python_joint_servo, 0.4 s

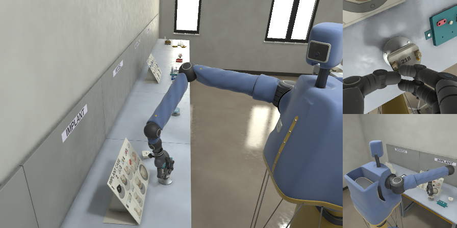R joints 94 31 -126 98 -73 9 -88, 668 -265 74, -27 -19 -94, -42 -86 29, 0, tips 0 -9 158, 15 7 159, -15 7 160. Torso joints 836. Base. Camera 607 1045 1139, 3 -89 -45, -100 -6 4
arm.servo_j([1.642, 0.536, -2.195, 1.702, -1.272, 0.155, -1.543])
arm.gripper.move(0.000)
arm.move_thumb(0.000, -0.009, 0.158)
arm.move_index(0.015, 0.007, 0.159)
arm.move_middle(-0.015, 0.007, 0.160)
torso.move(0.836)
base.move(0.000, 0.000, 0.000)

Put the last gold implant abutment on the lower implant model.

arm.gripper.move(0.006)
arm.move_thumb(0.000, -0.015, 0.159)
arm.move_index(0.015, 0.013, 0.160)
arm.move_middle(-0.015, 0.013, 0.161)
